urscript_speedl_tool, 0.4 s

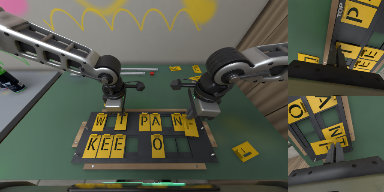R 172 323 180, 0 100 1, 10 -1 100, 4. L -94 357 215, 0 100 1, 0 1 -100, 4. Base. Head 0 50. Camera 395, 0 76 65, 100 0 0

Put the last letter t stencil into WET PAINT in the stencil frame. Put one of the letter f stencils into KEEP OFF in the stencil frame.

speedl(in_tool([0.141, -0.131, 0.047, 0.01, -0.01, -0.21]), a=5) # right
rq_move(255) # right
speedl(in_tool([0.002, 0.000, 0.006, 0.00, 0.00, 0.00]), a=5) # left
rq_move(255) # left
set_base([0.000, 0.000, 0.000])
set_head([0.00, 0.00])
